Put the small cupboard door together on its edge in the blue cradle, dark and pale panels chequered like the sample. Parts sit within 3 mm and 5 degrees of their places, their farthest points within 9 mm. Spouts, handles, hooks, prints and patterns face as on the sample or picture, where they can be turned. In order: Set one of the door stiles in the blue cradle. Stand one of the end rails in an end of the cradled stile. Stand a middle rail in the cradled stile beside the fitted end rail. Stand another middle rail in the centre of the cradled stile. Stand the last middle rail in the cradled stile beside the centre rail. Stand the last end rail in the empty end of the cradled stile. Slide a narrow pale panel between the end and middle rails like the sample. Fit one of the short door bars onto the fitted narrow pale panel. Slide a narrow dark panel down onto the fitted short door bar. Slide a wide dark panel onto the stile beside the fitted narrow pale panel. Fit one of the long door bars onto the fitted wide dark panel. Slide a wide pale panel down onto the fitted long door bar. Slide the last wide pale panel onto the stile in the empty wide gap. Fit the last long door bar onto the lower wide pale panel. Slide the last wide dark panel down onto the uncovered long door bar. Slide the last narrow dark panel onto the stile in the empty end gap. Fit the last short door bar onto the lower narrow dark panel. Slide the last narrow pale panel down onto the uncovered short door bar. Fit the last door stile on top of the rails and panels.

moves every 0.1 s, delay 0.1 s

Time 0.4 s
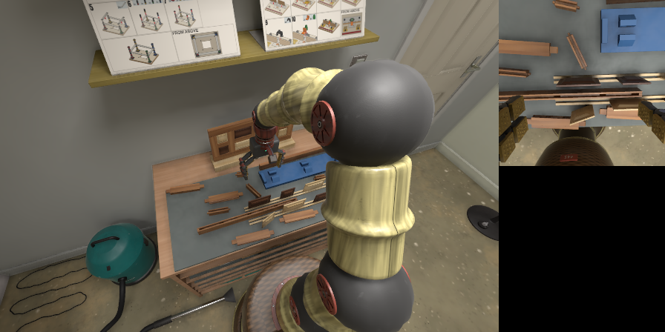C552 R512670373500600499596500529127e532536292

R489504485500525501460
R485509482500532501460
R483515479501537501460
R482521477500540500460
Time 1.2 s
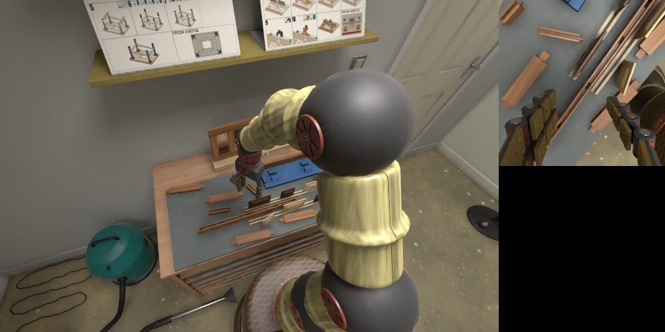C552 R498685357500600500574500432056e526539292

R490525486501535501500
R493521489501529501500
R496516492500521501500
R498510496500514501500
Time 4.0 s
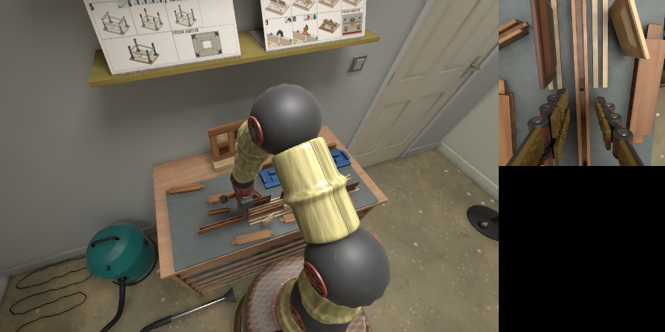C552 R496720352501600500533500406034e514555313

R501505499
hold
hold
R501498499500500500466
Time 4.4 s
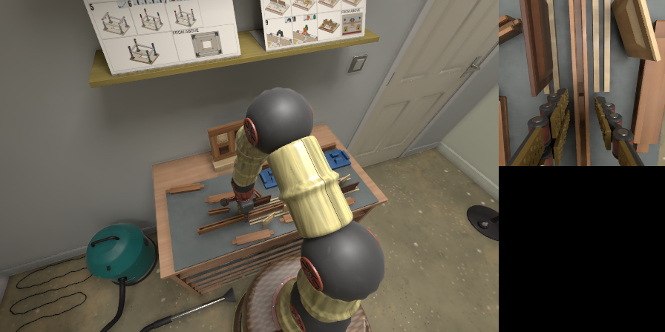C552 R496724352501600501533500406034e513558315

hold
hold
hold
hold
hold
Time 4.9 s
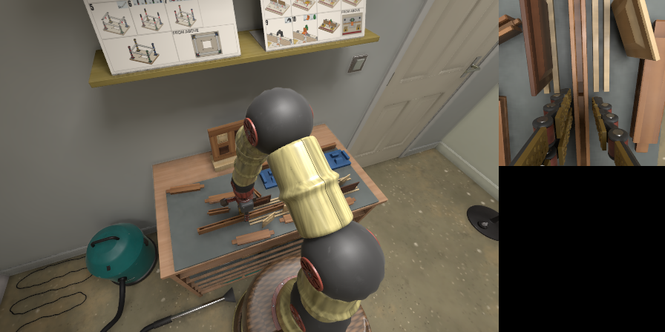C552 R496724352501600500533500406023e513558315

hold
hold
hold
R501497500
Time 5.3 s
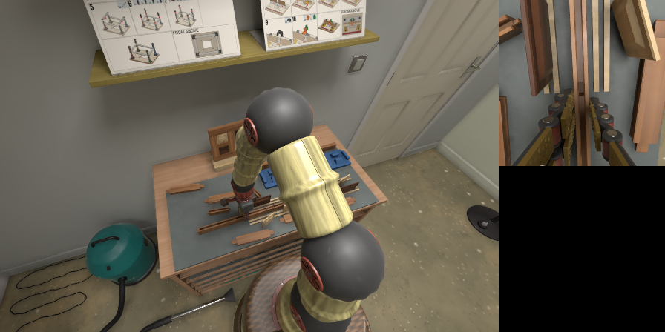C552 R496724352501600500533500406018e513558315

R501494500
R501487500
R502479500
R503468501
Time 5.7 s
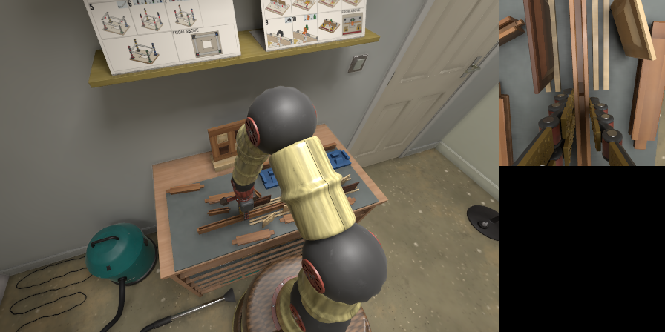C552 R496721352501600501533500406018e514556314

R506461502
R511457509
R519460515
R527467525
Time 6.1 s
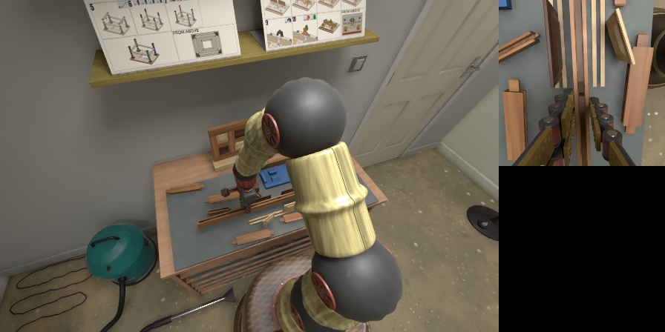C552 R498706354500600501533501406018e520548305

R535476533
R543487539
R548495543500501499500
R550500544
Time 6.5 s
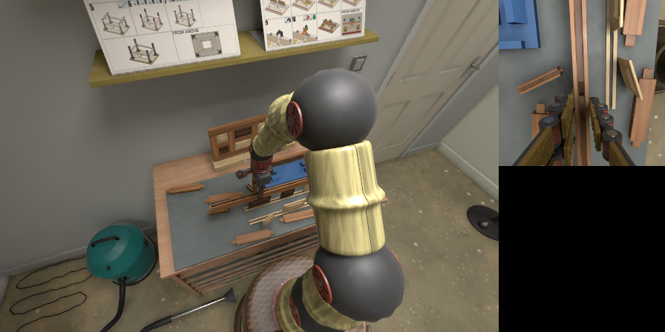C552 R515698370500600499533500406018e530546308

R550502545
R550503544
R550504544
R549505544
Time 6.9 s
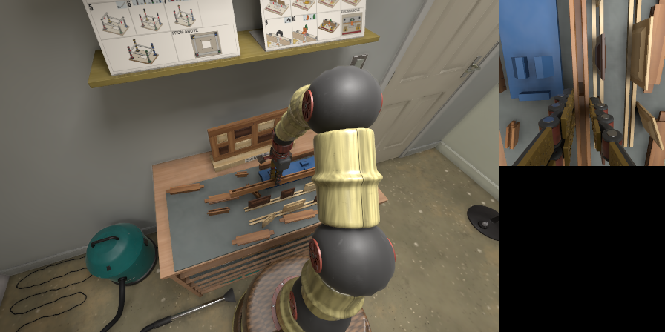C552 R532700386500600499533499405018e536550316

R549506544
R549507545
R548509544
R545511541
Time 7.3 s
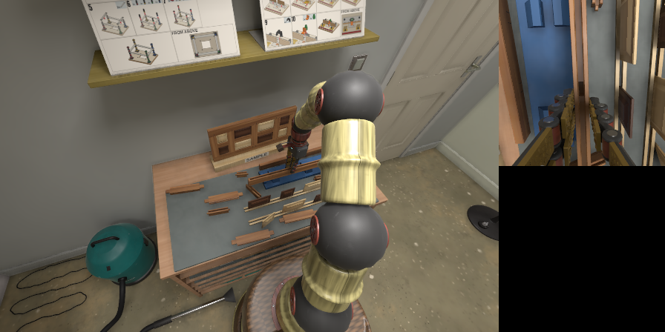C552 R554704407500600499533499405018e547561332

R541513537
R533513530
R525511524
R516509515
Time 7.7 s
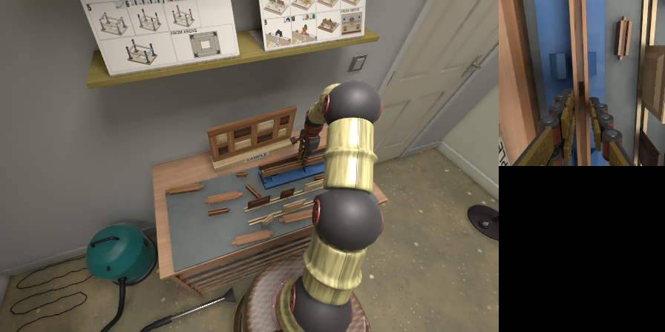C552 R568710420500600499533499405018e554571341

R510506508
R504502503
hold
hold
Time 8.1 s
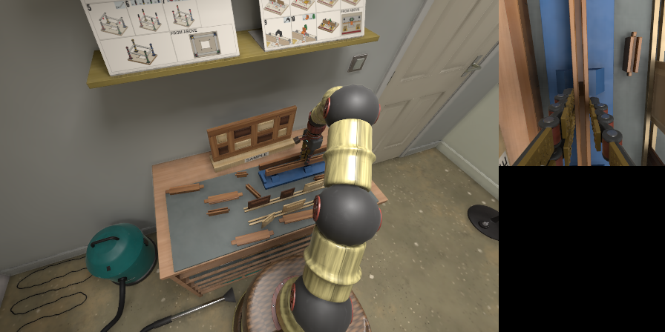C552 R571712422500600500532500405018e556574343

hold
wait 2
R498497498
hold
R498497498
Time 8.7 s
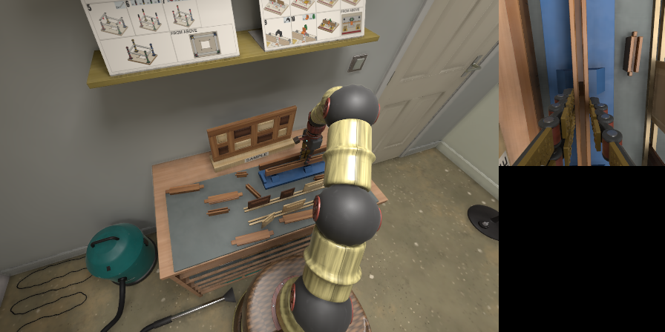C552 R571712422500600500532500405018e556574343

hold
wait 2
R499499499
R498501498499500500500
R498503498
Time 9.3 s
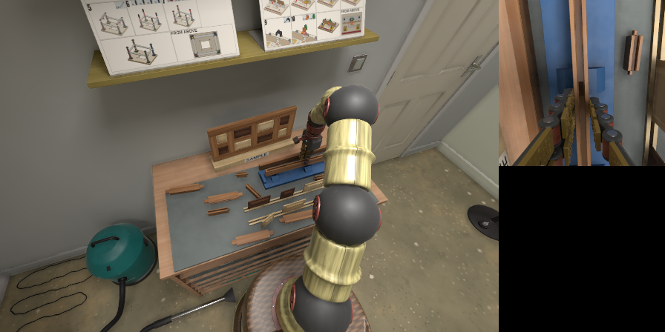C552 R570712423500600500532500405018e555574343

R499503499
R499502499
R499501499
R500500499
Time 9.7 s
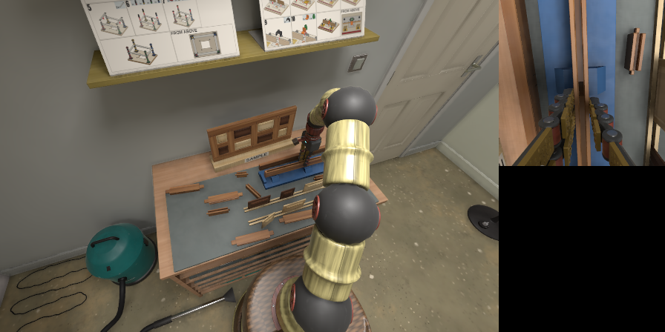C552 R570715422500600499532499405018e555576344

R502500499
R502500499
R500502499
R499504499
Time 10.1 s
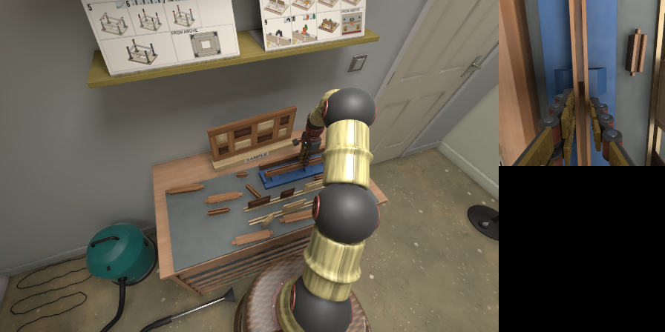C552 R571716423501600499533499405018e556576345

R499506498
R499505498
R499504498501500499500
hold
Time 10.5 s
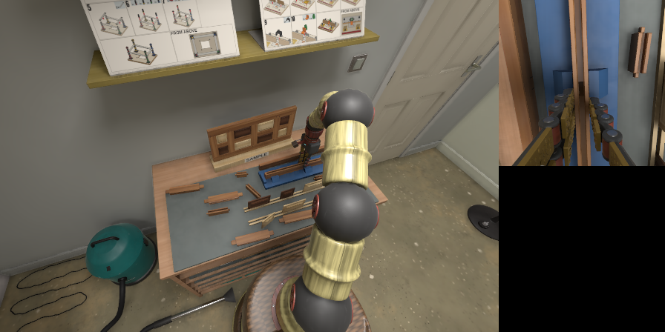C552 R570719422500600499533499405018e556578346

R499499498
hold
hold
hold
hold
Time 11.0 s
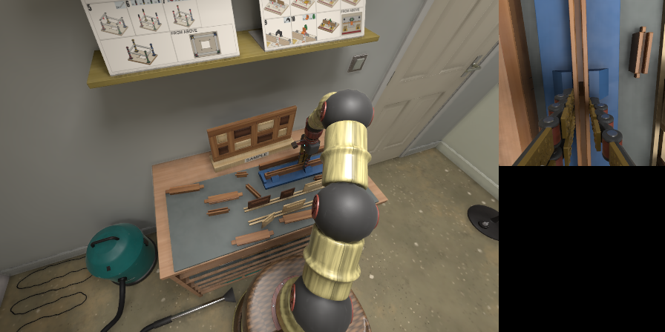C552 R570720422501600500533499405018e556578346

R500499499500500500532
hold
hold
hold
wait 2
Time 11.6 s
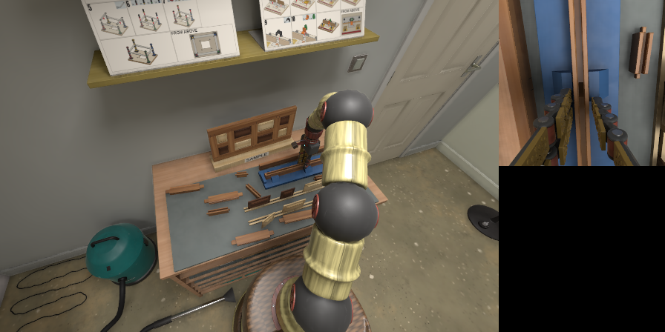C552 R570720423501600500533499405034e556579346

hold
hold
R499496498
R498492498
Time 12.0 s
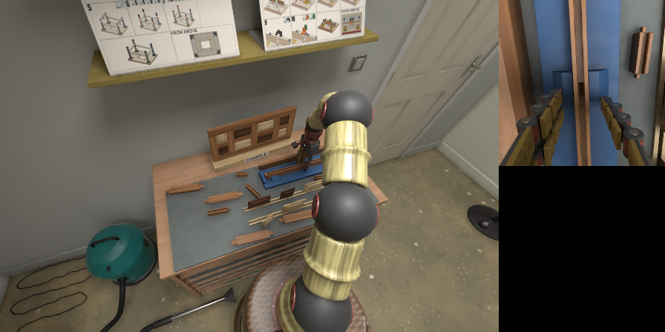C552 R570720423501600500533499405050e556579346

R493486497500501500500
R486482495500503500500
R476481491500504500500
R466481489500506500500
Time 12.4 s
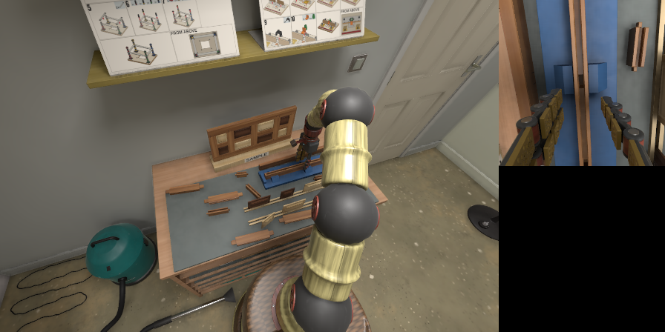C552 R567716422501600500531499405050e554575344

R456484486500507500500
R448488484500509500500
R443494482500510500500
R441497482500510501500
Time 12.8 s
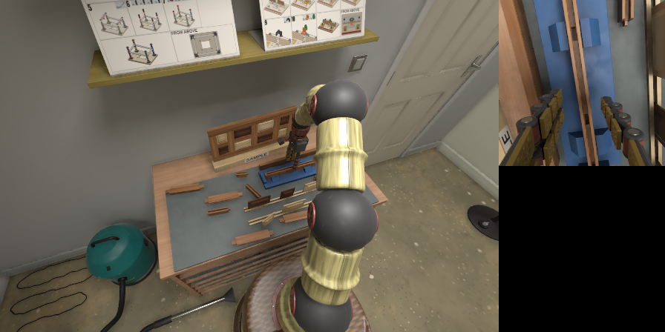C552 R551710417501600500521500402050e545568340

R440499481500509501500
R440500481500509501500
R440500481500510501500
R440501482500510501500
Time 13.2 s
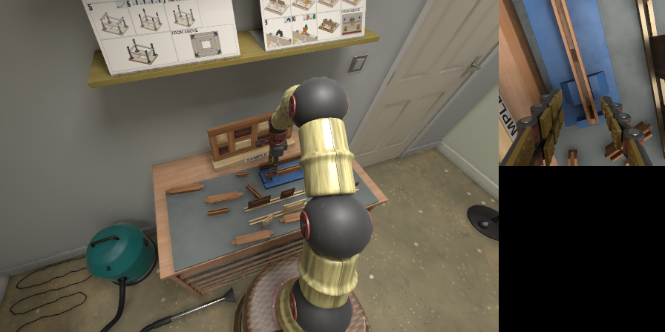C552 R527710409501600500508500400050e533565336

R440502481500510501500
R441503481500510501500
R441502482500510501500
R441503482500510501500
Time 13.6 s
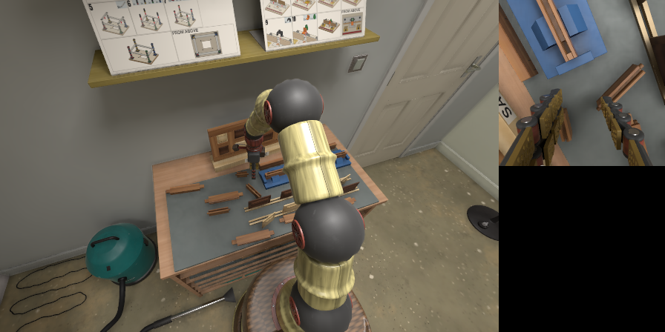C552 R500711401502600500491500400050e517565332

R443504483500509501500
R445506483500509501500
R452506485500508501500
R461506487500507501500
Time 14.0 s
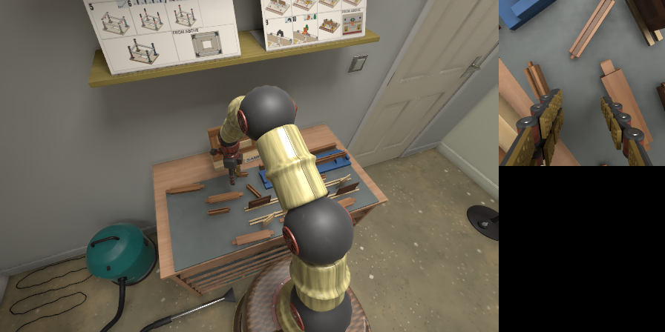C552 R479713395502600500479500402050e508566330

R472504492500505502500
R483503495500503501500
R492502497
hold
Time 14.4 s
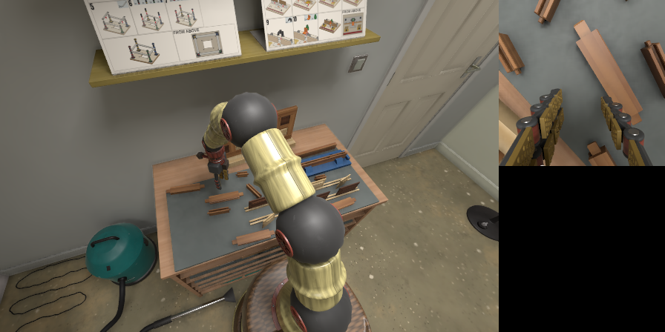C552 R466716391502600500472500404050e501569329

R500498499500500501500
R501498499
hold
hold
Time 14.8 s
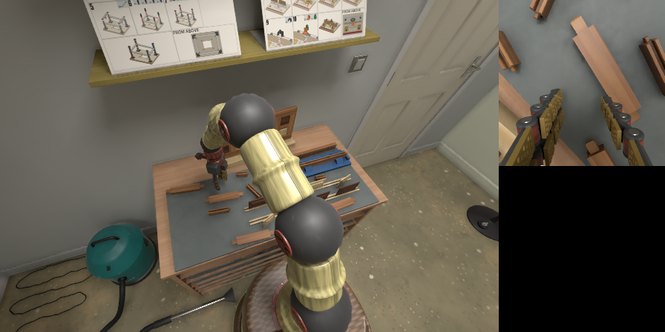C552 R465716391501600500471500404050e500569329

hold
R503498500
hold
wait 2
R501496499500498500500
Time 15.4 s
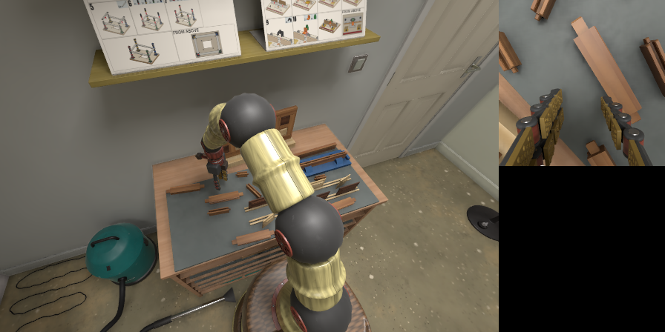C552 R465716391501600500472500404050e501569329

R501492497500495500500
R502489491500490500500
R503490484500485500500
R503493479500480500500
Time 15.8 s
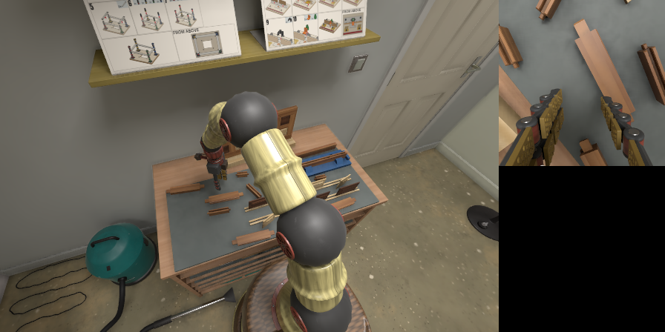C552 R466714388501600500481500402050e501567327

R503497479500477501500
R503502480499478500500
R504507482499481500500
R502507488500486500500
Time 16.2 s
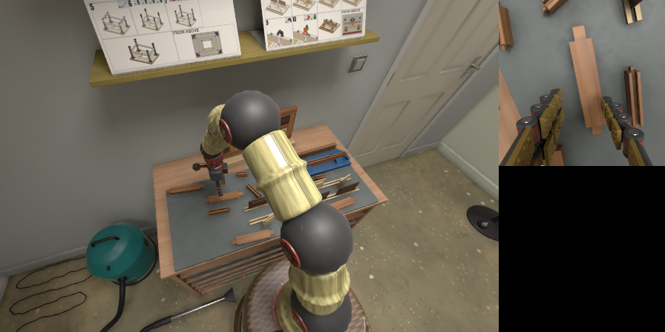C552 R466714381501600500512500401050e502564323

R502506493500492500500
R501502497500496500500
hold
hold
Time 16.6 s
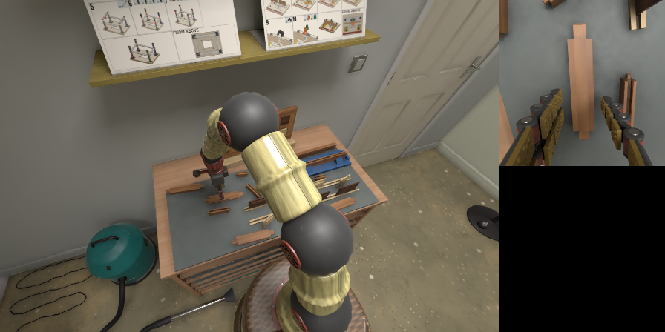C552 R467716378501600500523500403050e501564322

hold
R501502500
R501507500
R502513499
R502517499
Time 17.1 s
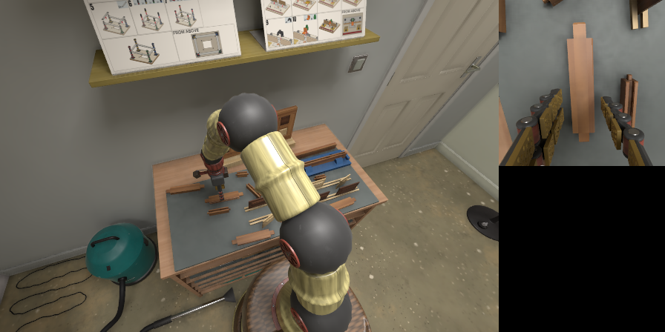C552 R467719378501600500523500403050e500566324

R501519499
R501519499
R501514499
R501510499
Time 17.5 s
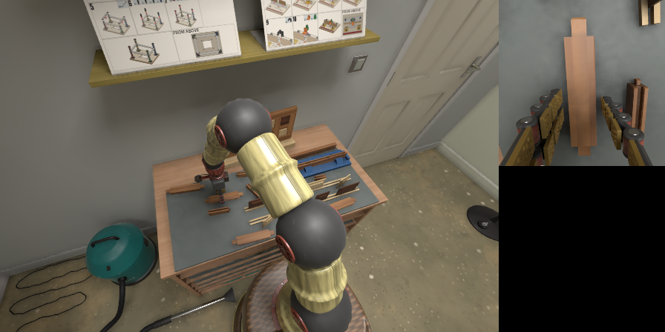C552 R467728378501600500523499403050e498571327

R501503500
hold
hold
hold
R501499500500500500460
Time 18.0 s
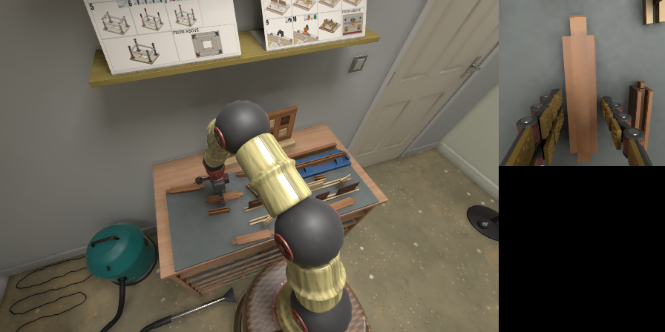C552 R467729378501600500523500403050e498572328

R501499500500500500460
R501498499500500500460
hold
R501498499
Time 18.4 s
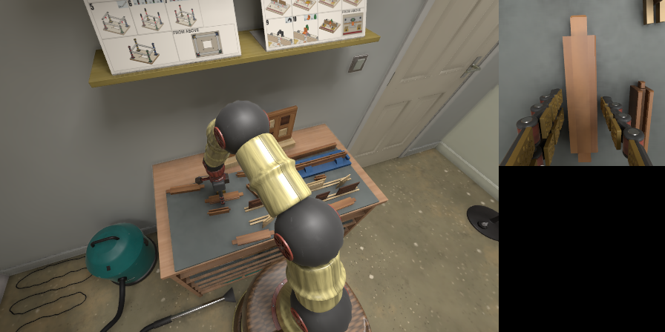C552 R467729378501600500523500403045e498572328

R501499500500500501460
R501499500500500501463
hold
R501499499500500500500
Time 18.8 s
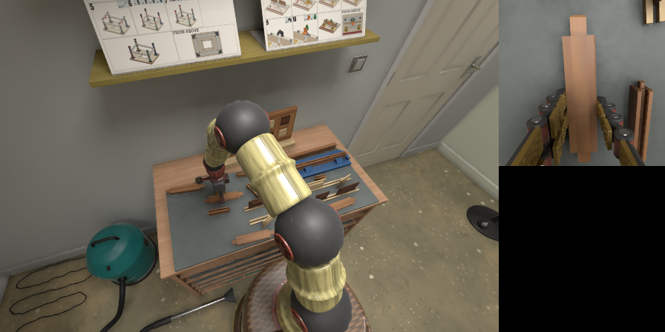C552 R467729378501600500523500403035e498572328

hold
R501498499
R501497499
R501494500
R502487500499501501500
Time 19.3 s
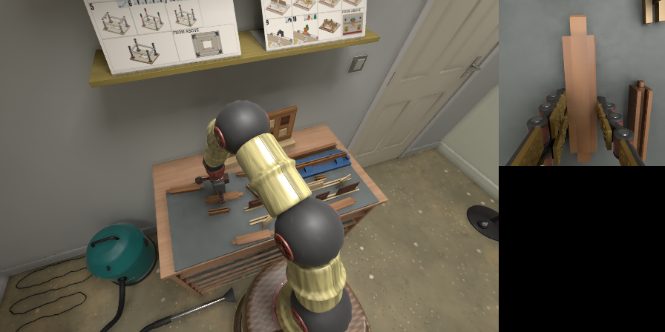C552 R467729378501600500523500403035e498572328

R504479500498503501500
R507469501495507502500
R512462503493510503500
R520456506491513506500
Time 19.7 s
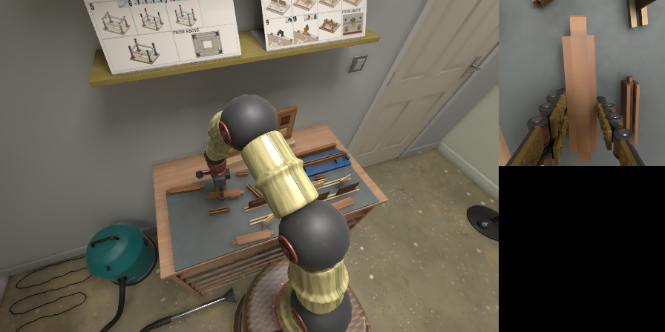C552 R468720378499600495516496401035e501568326

R530454507489515508500
R539456511488517510500
R547461514489517512500
R553470517491517515500
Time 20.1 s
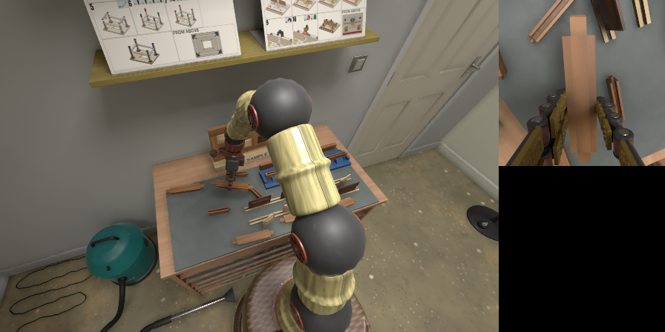C552 R480702382484597483496482402035e515559325

R557477518493518516500
R560484518495518517500
R561488519497517517500
R562492520499516517500
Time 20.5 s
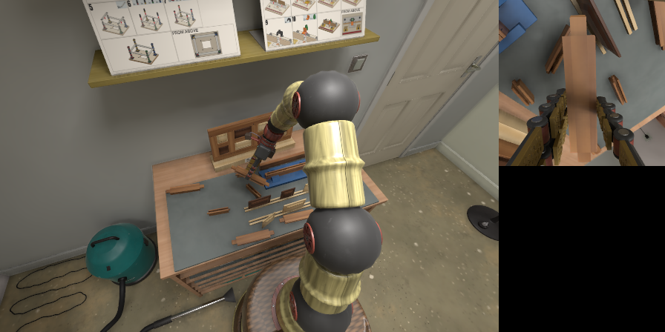C552 R503694390457588482478470407035e534557327

R561494520502516517500
R561496519504517517500
R561496519506517516500
R561496520508517515500
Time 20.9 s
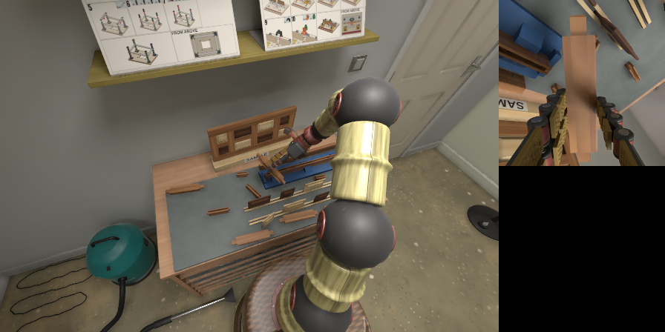C552 R528692399433575497465465413035e554562330

R560497520510517514500
R560496520511517513500
R560496520512517512500
R560496520513518511500
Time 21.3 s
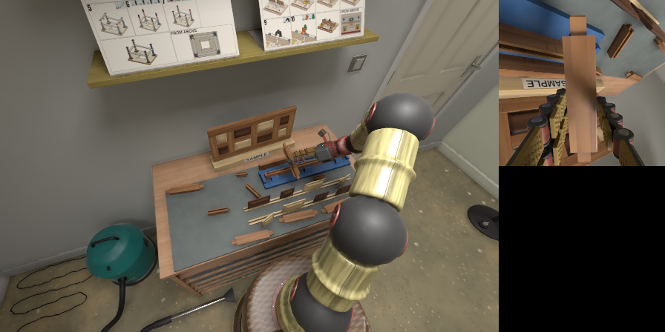C552 R553690408422558524451468419035e573570330

R560496521515518510500
R560496521515518508500
R561496521515518506500
R561497521516519505500
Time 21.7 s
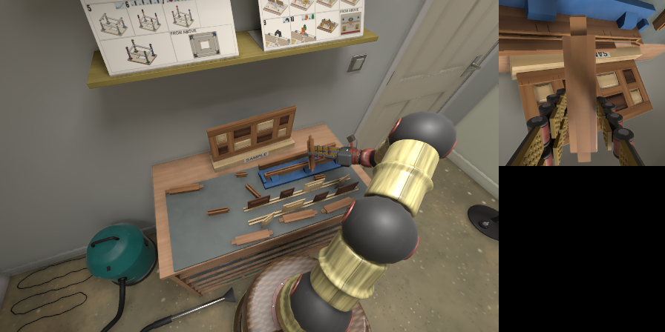C552 R579690417425540554435477427035e589579328

R560497521517519504500
R560497522516520503500
R559498523516520502500
R555501524515519500500
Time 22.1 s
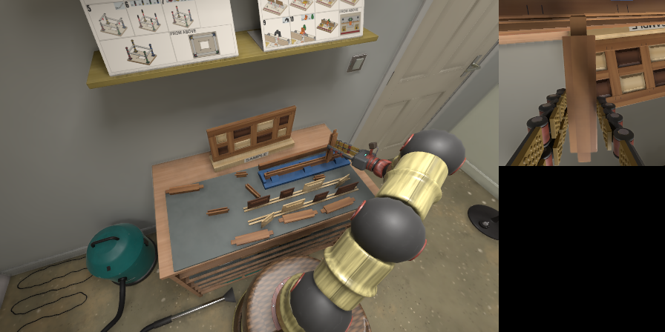C552 R605689427442521579419488443035e600590326

R549503524514518499500
R540503522511516499500
R530504518509512499500
R518503514506508499500
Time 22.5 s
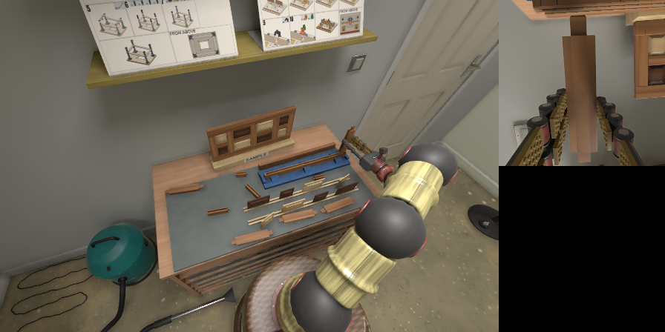C552 R625691436462505592408497462035e606602327

R509502510503506499500
R501500505501503500500
hold
hold
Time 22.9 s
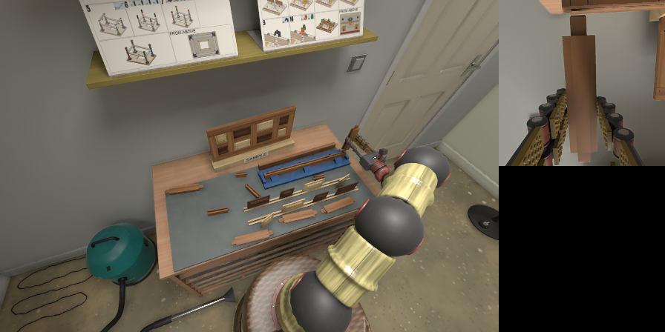C552 R629693440468501595405499468035e607607329

hold
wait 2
R498497499
R497497499
hold
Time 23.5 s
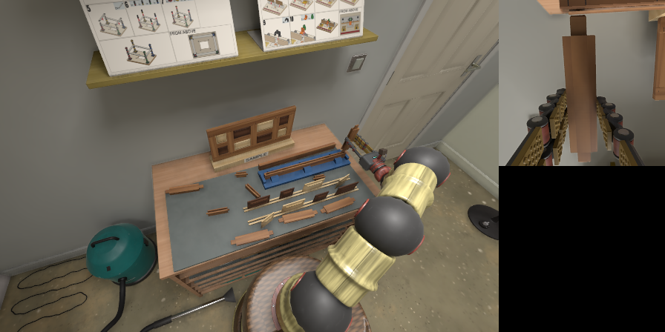C552 R629692440468502595405499468035e607607329

R498498498
hold
hold
R500500498501500500500
R501502498
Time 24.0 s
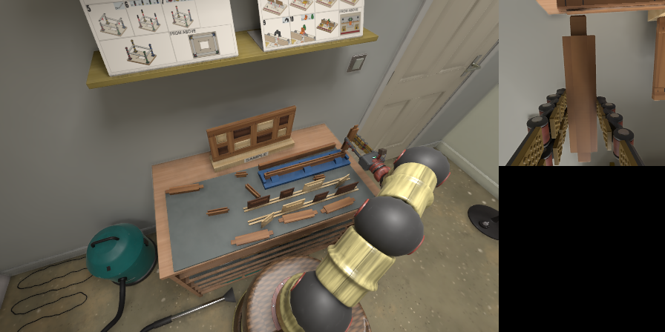C552 R628692440468502595405499468035e607606329

R501504498501500500500
R500505499
R499508498
R498510498499500500500
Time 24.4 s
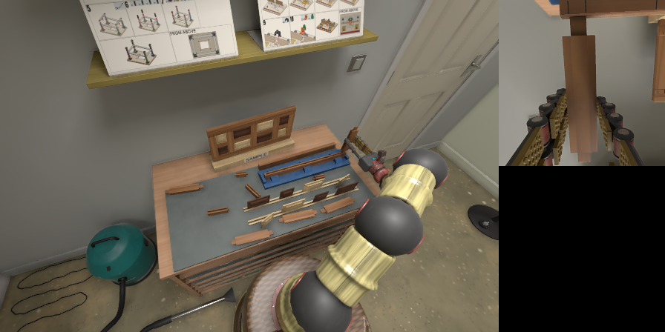C552 R629695440468501595405499468035e607609330

R498510498
R498510499
hold
hold
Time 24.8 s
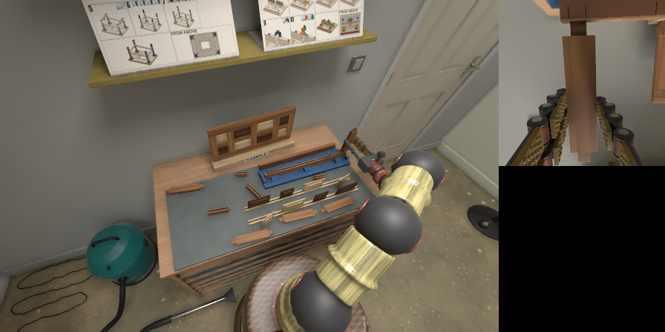C552 R629696441468500595405500468035e608611332

R498512498
R498516498
R498519498498501499500
R498523498497501499500
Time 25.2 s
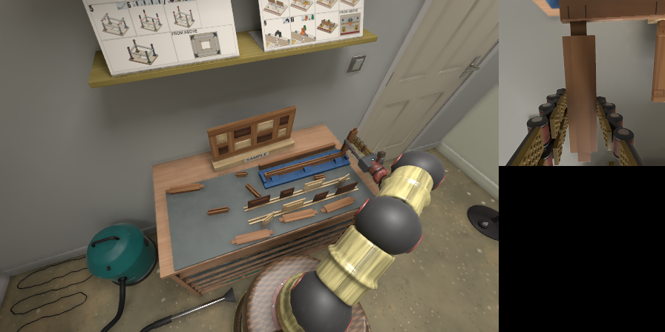C552 R630696442467499595405499467035e609613333

R497525498496501499500
R497523498495500499500
hold
hold
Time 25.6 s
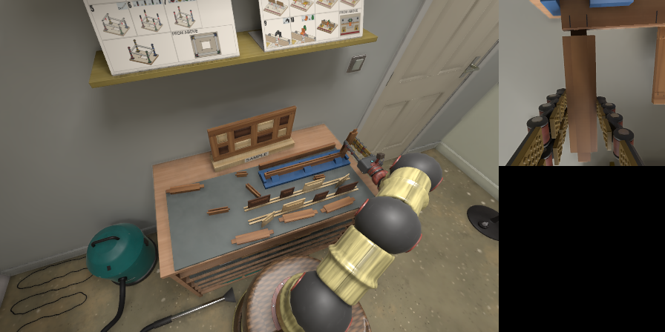C552 R630698442468499595405499468035e610614333

hold
R496520497495501498500
R496523497
R496525496494501499500
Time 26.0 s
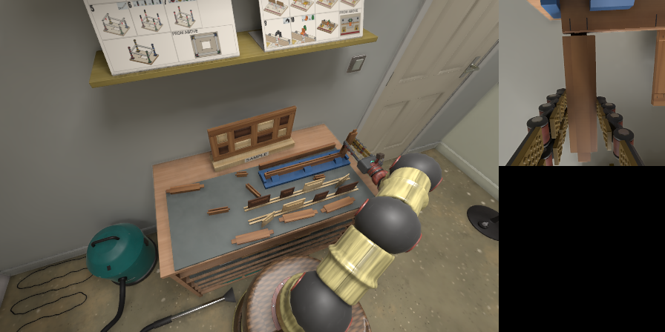C552 R630699442468500595405500468035e610615333

R496525496493501499500
hold
hold
R497518496495500500515
